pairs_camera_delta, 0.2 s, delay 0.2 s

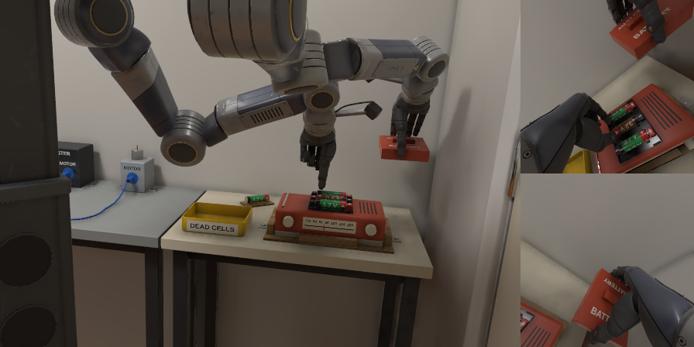R 316 -65 1111, -3 94 34, 17 -33 93, 96, tips 14 -11 123, 21 113 120, 4 112 123, -13 112 119, -28 103 103. L 136 16 1057, -5 97 25, -16 24 -96, 6, tips 15 -31 125, 15 -62 125, 6 -44 75, -10 -40 66, -22 -39 60. Base. Camera 395, 5 -97 -25

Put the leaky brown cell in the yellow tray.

R: position x=+1 y=+0 z=+0 grip=-3 thumb thumb_x=-3 thumb_y=+42 thumb_z=+0 index index_x=+0 index_y=-27 index_z=+6 middle middle_x=+2 middle_y=-20 middle_z=+2 ring ring_x=+0 ring_y=-15 ring_z=+4 little little_x=+0 little_y=+1 little_z=-1 | L: position x=+21 y=+27 z=+3 rotation rx=+0.1 ry=+0.6 rz=-0.3 grip=+1 thumb thumb_x=+0 thumb_y=+1 thumb_z=+0 index index_x=+0 index_y=-1 index_z=+0 middle middle_x=+0 middle_y=+0 middle_z=-1 ring ring_x=+0 ring_y=+0 ring_z=+0 little little_x=+0 little_y=+0 little_z=+0 | base forward=+0 left=+0 turn_left=+0.0
